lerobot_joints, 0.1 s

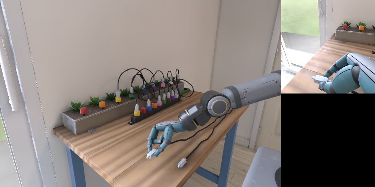R joints 99 81 70 140 -95 18 54, 394 46 55, -2 69 -72, 100 0 -3, 2, tips 11 30 104, 13 51 105, 6 38 53. Torso joints 543. Base. Camera 144 366 354, 65 -70 -30, -73 -68 -1
{"j1.pos": 98.7, "j2.pos": 80.9, "j3.pos": 70.4, "j4.pos": 140.3, "j5.pos": -95.2, "j6.pos": 17.5, "j7.pos": 54.4, "grip.pos": 3, "thumb_x.pos": 11.3, "thumb_y.pos": 29.6, "thumb_z.pos": 104.0, "index_x.pos": 13.0, "index_y.pos": 50.9, "index_z.pos": 105.0, "middle_x.pos": 5.6, "middle_y.pos": 37.7, "middle_z.pos": 53.0, "t1.pos": 543.2, "forward.pos": 0.0, "left.pos": 0.0, "turn_left.pos": 0.0}

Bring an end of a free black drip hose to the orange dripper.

{"j1.pos": 91.6, "j2.pos": 76.6, "j3.pos": 85.9, "j4.pos": 133.6, "j5.pos": -79.0, "j6.pos": 29.7, "j7.pos": 46.5, "grip.pos": 0, "thumb_x.pos": 15.3, "thumb_y.pos": 44.6, "thumb_z.pos": 99.0, "index_x.pos": 15.0, "index_y.pos": 37.9, "index_z.pos": 100.0, "middle_x.pos": 5.6, "middle_y.pos": 38.0, "middle_z.pos": 52.7, "t1.pos": 545.1, "forward.pos": 0.0, "left.pos": 0.0, "turn_left.pos": 0.0}
